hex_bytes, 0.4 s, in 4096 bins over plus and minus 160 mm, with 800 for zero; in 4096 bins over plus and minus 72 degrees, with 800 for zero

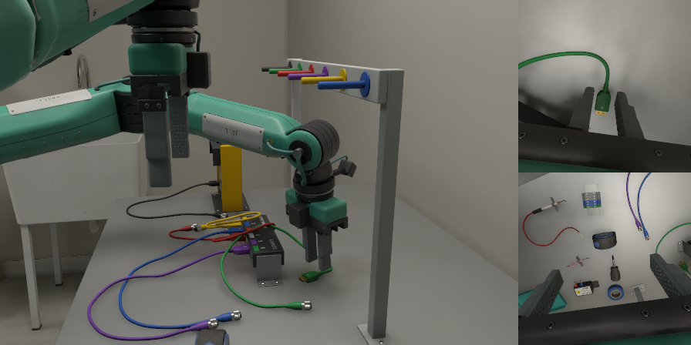R -96 119 485, 0 100 0, -1 0 100, 110. L 99 364 741, 7 99 7, 53 2 -85, 27. Camera 400, 0 27 96, 100 1 0

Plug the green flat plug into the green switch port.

8047FE7FE8008008000007CB8198B780C8017FBC16
